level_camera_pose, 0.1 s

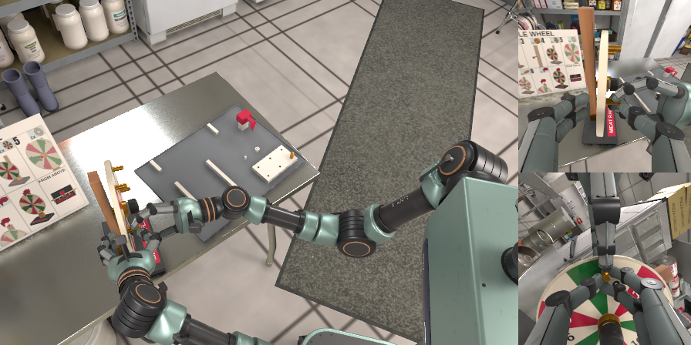R -210 873 452, -92 -10 -38, -10 -87 48, 0, tips 0 -9 145, 12 12 147, -12 1 144. L -223 854 417, -31 49 81, 93 0 36, 42, tips 0 30 145, 12 -29 147, -12 -29 147. Base. Camera 1127, 6 81 58, 100 -8 0
R447718363408490462490413548000t500500500i500500500m500500500 L444714354469549581593500536042t500500500i500500500m500500500 B500500500

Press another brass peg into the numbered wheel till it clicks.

R448718363408490462490413549000t500506497i500486494
